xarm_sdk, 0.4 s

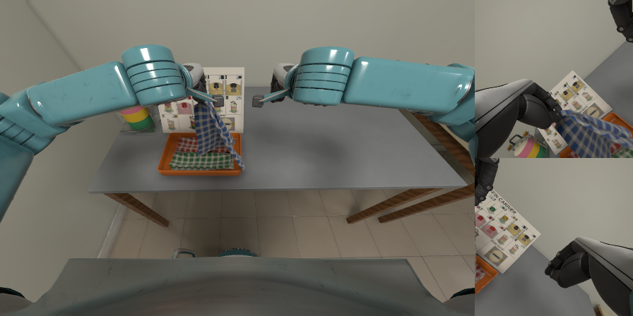R 515 -105 343, 34 -1 -94, 94 -1 34, 0, tips 12 50 120, 21 47 123, 3 54 125. L 516 102 342, 34 0 -94, -94 1 -34, 0, tips 16 -46 122, 22 -58 126, 5 -50 123. Base. Head 0 55. Camera 126 1 612, 57 0 -82, 0 -100 0
right.set_servo_cartesian([515.2, -105.5, 342.5, 159.9, 0.2, 89.5])
right.set_gripper_position(0)
right.move_thumb(11.6, 50.0, 119.7)
right.move_index(21.1, 46.8, 122.9)
right.move_middle(3.0, 53.8, 124.8)
left.set_servo_cartesian([516.1, 102.5, 341.9, -160.1, 0.0, -90.3])
left.set_gripper_position(0)
left.move_thumb(16.4, -46.4, 122.0)
left.move_index(22.0, -57.5, 126.4)
left.move_middle(5.0, -49.7, 123.1)
base.move(0.0, 0.0, 0.0)
head.move(0.1, 55.1)

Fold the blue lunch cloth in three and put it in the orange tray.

right.set_servo_cartesian([515.7, -106.2, 342.2, 159.9, 0.1, 89.6])
right.move_thumb(13.1, 42.1, 121.7)
right.move_index(23.5, 52.9, 126.0)
right.move_middle(3.2, 54.8, 125.8)
left.set_servo_cartesian([516.7, 101.7, 341.8, -160.1, 0.1, -90.3])
left.move_thumb(19.3, -68.8, 110.1)
left.move_index(18.9, -34.0, 115.2)
left.move_middle(4.9, -44.4, 120.5)
base.move(-0.2, 92.3, 0.1)
head.move(0.0, 55.0)
